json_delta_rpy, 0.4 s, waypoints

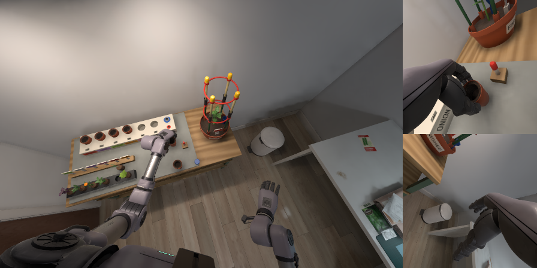R 281 -314 171, 24 -51 -83, 97 11 21, 96, tips 15 -12 123, 26 105 124, 5 106 125, -16 106 122, -40 102 103. L 477 281 80, 0 0 -100, -97 26 0, 51, tips 15 -13 124, 23 -78 125, 5 -78 125, -13 -73 122, -36 -87 110. Base. Camera 217 14 923, 39 9 -92, 23 -97 0

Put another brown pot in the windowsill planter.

{"right": {"position": {"x": 0.1, "y": -0.1, "z": 0.2}}, "left": {"position": {"x": 8.2, "y": 36.4, "z": 46.1}, "grip": 0.37, "thumb": {"thumb_x": 1.3, "thumb_y": -12.4, "thumb_z": -1.6}, "index": {"index_x": -0.9, "index_y": 8.1, "index_z": -0.7}, "middle": {"middle_x": 0.0, "middle_y": 5.1, "middle_z": -0.9}, "ring": {"ring_x": -0.3, "ring_y": -0.7, "ring_z": 0.0}, "little": {"little_x": -0.5, "little_y": -1.2, "little_z": -0.4}}, "base": {"forward": 0.0, "left": 0.2, "turn_left": 0.0}}
